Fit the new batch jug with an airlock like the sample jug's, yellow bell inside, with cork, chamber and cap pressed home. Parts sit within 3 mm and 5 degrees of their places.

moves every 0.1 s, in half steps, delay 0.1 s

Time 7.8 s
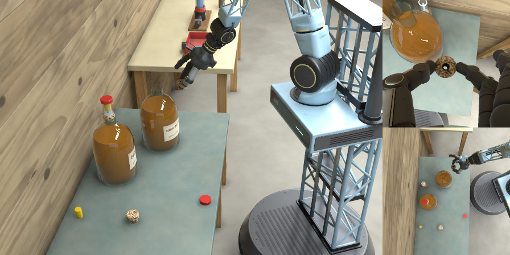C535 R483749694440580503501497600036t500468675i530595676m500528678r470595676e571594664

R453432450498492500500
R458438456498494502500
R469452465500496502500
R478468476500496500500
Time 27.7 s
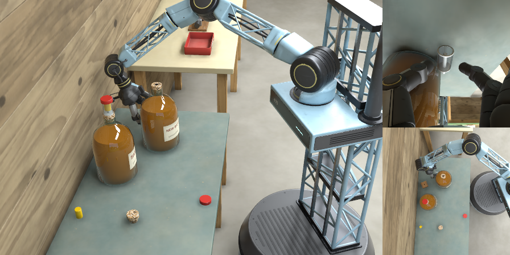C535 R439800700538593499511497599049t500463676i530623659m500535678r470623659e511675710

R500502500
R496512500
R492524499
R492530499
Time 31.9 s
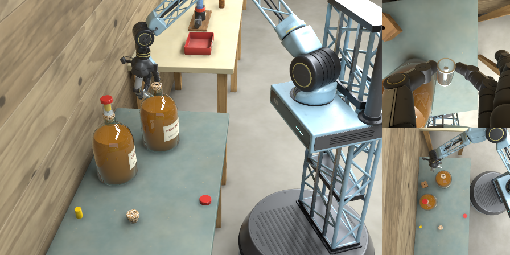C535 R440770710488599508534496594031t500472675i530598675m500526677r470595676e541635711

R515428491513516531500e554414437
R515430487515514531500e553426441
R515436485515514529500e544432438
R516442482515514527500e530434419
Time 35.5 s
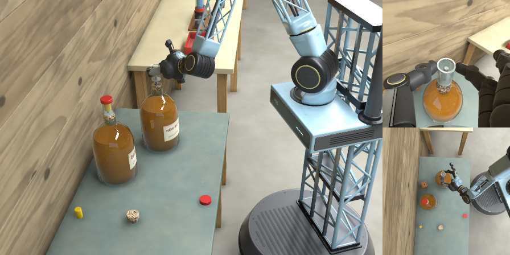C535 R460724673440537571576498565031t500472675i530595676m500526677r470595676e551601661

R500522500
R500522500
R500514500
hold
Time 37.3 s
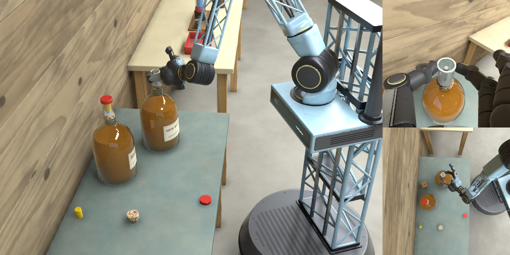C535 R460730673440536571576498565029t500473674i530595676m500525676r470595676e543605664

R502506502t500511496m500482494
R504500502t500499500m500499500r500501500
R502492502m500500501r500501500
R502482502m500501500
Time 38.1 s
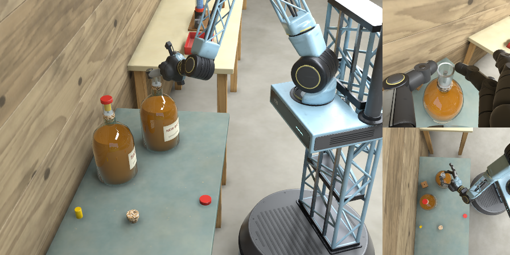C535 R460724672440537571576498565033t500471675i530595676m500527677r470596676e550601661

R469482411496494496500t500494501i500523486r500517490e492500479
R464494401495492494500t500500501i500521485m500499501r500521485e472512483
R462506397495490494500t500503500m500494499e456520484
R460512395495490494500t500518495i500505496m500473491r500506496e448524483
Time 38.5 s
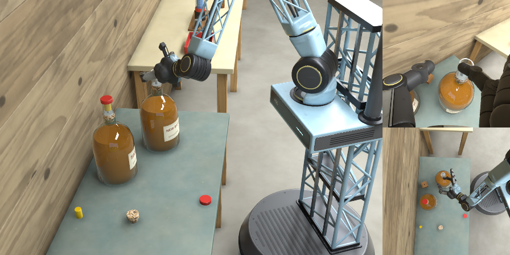C535 R454720656439541568574498568045t500465676i530617664m500533678r470614665e549601656

R460516395496490496500t500502500i500504497m500499500r500504496e442530483
R458520398494490497500t500510498i500500499m500488497r500499500
R458526400493490495500t500494502i500502498m500512504r500502498
R458530402495490494500r500505496
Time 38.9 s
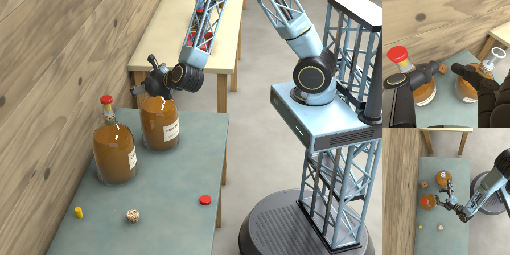C535 R446724633436545562569498572024t500474674i530623659m500521676r470621660e537607652

R457534404495488494500i500503497r500505496
R455536406495488494500i500504496r500504496e436546478
R455538408493488495500i500504496m500502501r500501499e438550478
R453544410493488495500r500501499e439552476
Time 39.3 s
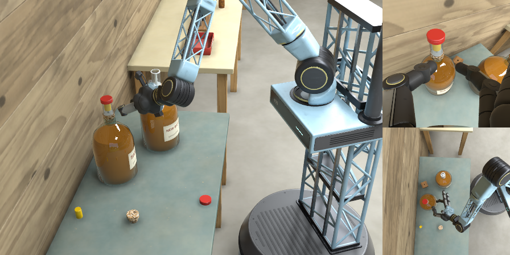C535 R437730613434550556563497577035t500470675i530621660m500528677r470624658e523616646

R451548412493486495500r500503497
R452552414495486494500
R450556420495486492500
R449560425495486492500
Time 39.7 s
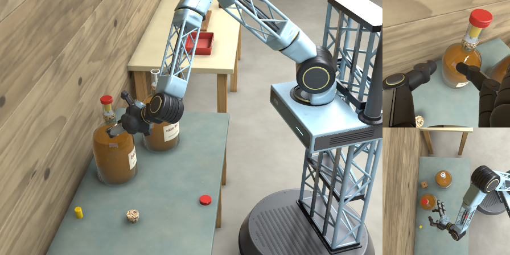C535 R426741594432555548557498582037t500469676i530621660m500529678r470622659e511627640

R447564431493484493500
R445568433493484493500e452568482
R446572439495484492500e452572484
R445580447495484492500
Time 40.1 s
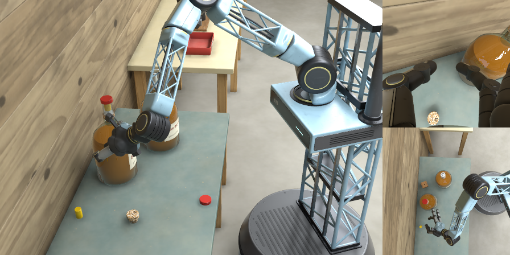C535 R415754578431561540548497588037t500469676i530621660m500529678r470622659e500641633

R443584455493482493500
R444588463493482493500
R445590473495482492500r500504496
R446594481495482490500
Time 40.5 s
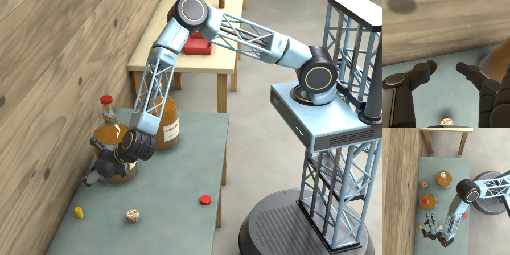C535 R404772567432566530538497592037t500469676i530621660m500529678r470622659e491657629

R449594493495482490500
R454588502495484492500e475570514
R466568505497488494500e481556516
R478544506498492496500
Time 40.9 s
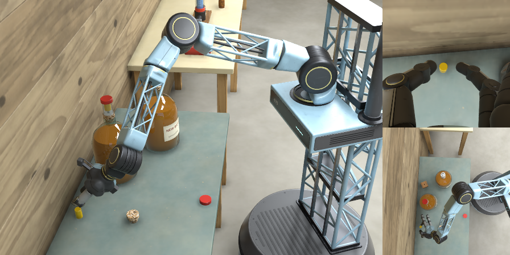C535 R393791564434572521527497596037t500469676i530621660m500529678r470622659e485672629

R490520503
hold
hold
hold
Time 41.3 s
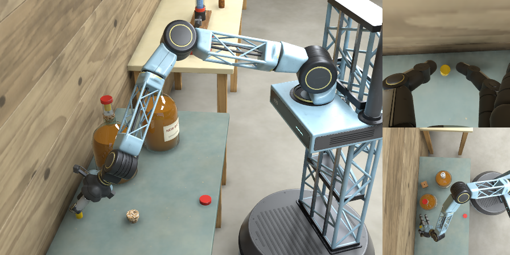C535 R390798565434573518524497597037t500469676i530621660m500529678r470622659e484677630

hold
hold
R500508502
R500520502
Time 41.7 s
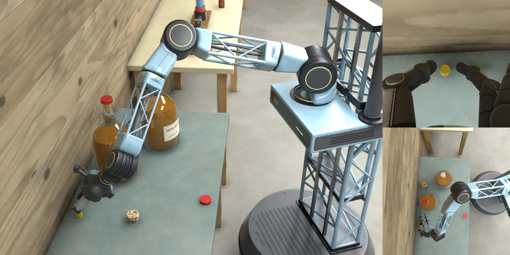C535 R391798565434573518524497597037t500469676i530621660m500529678r470622659e484677630

R500526500
R500526500t500501500i500503497m500498500r500503498
R500524500t500504500m500494500
R500520500t500508500m500491500
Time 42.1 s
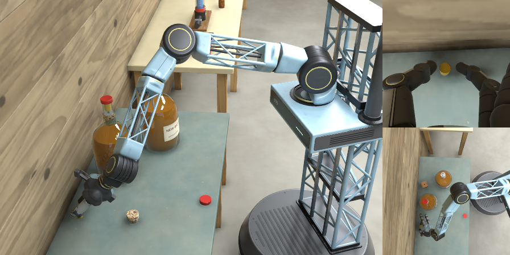C535 R390803565434573518524497597036t500470676i530621660m500529678r470623658e483680630

R500512500t500511501m500489500
Rt500510501m500494500
Rt500504500m500494500
Rt500502498m500493497r500499501
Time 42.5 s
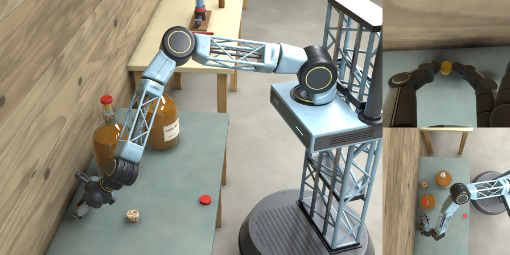C535 R390805565434573518524497597021t500478677i530620661m500521679r470624657e482682629

Rt500504497i500500499m500487495r500494505
Rt500508496i500496503m500483493r500493506
Ri500493505m500485494r500492506
Rt500510497i500494504r500492506
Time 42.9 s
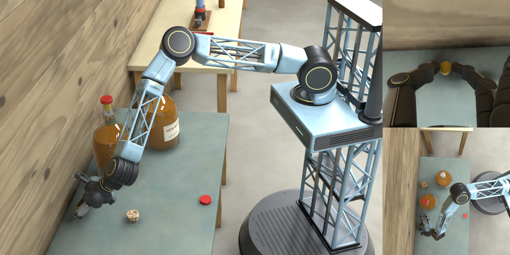C535 R390805565434573518524497597019t500477676i530615665m500519678r470619661e482682629

R500496500i500497502r500492506
R500482500i500500499r500492505
R502462500i500502499m500485494r500492505
R504436500r500492505
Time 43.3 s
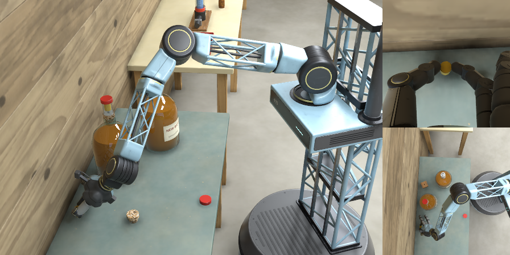C535 R390803565434573518524497597019t500478676i530605672m500519678r470610668e483681629

R506414501r500492505
R513398505500504500500r500492505e522432518
R521392506500506500500r500492504e526428520
R529390509500508498500
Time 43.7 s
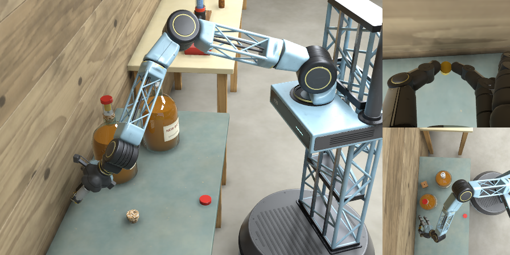C535 R392784565434573519525498597019t500477676i530607671m500519678r470601674e486669632

R536392515500508498500
R542398524500512500500r500497501
R549404529500514500500
R556410537502514498500
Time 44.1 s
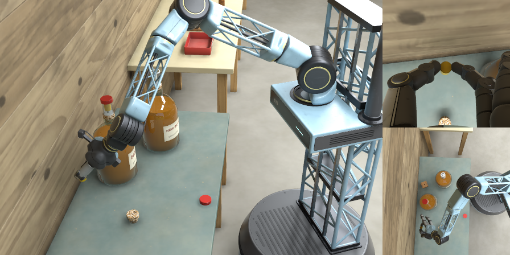C535 R400762569435573523532498595019t500478676i530608671m500519678r470595676e494652637

R559414547502514498500e549428533
R562422556500514498500
R564430562500516498500
R565438568502516500500
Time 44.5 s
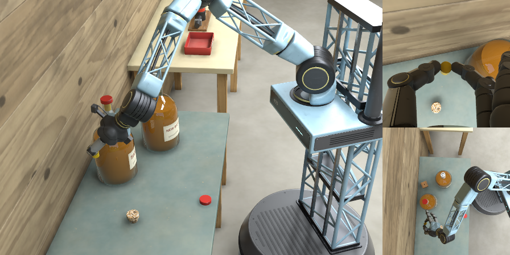C535 R413745580438573529541498591019t500478676i530608671m500519678r470594676e504636643

R565444572502514500500
R564450580502514498500
R562452584500514498500e568440542
R560458585500512498500e572444541
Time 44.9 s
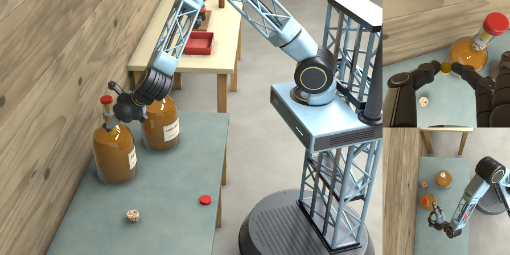C535 R427733595441573535549498587019t500478676i530608671m500519678r470594676e518621651

R559462591500512498500e578446537
R559466593502512498500e583446530
R557466593500512498500e587448526
R555470595500512500500e590450521
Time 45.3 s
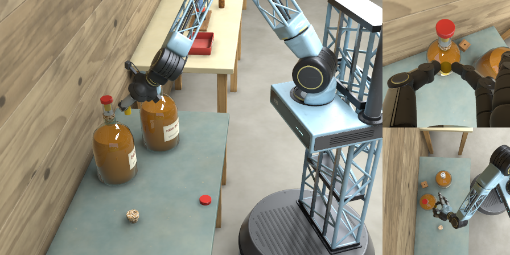C535 R439725614444573539556498583019t500478676i530608671m500519678r470594676e535609659

R554472597500510500500
R552474598502508498500
R550474598502508498500
R549478596500508500500
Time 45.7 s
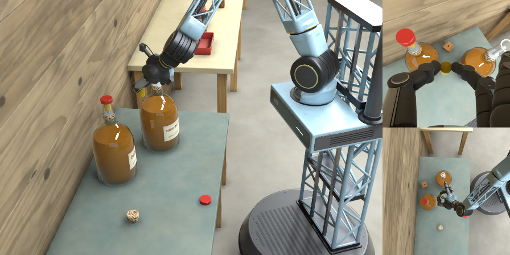C535 R450720634447573543561498579019t500478676i530608671m500519678r470594676e555599662

R547480592500508500500
R545480590502508498500
R541480591502506498500e579474460
R533484575500506500500
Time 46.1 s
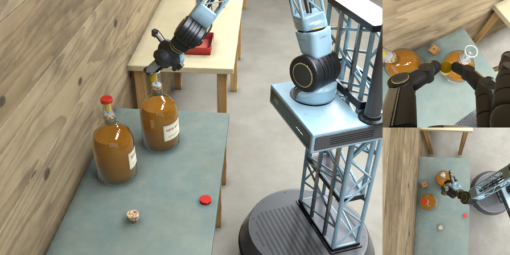C535 R460715654449573546565497576019t500478676i530608671m500519678r470594676e575591656

R525490552
R510496525
R503498508
hold
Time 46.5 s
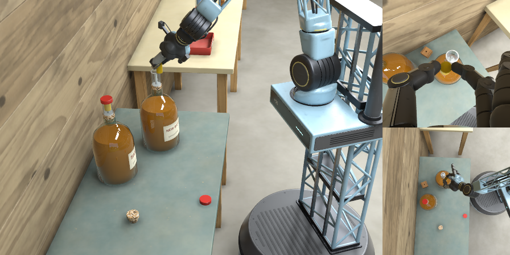C535 R464714663450573547566498575019t500478676i530608671m500519678r470594676e585588649

hold
R492500517
R485502536
R478504548
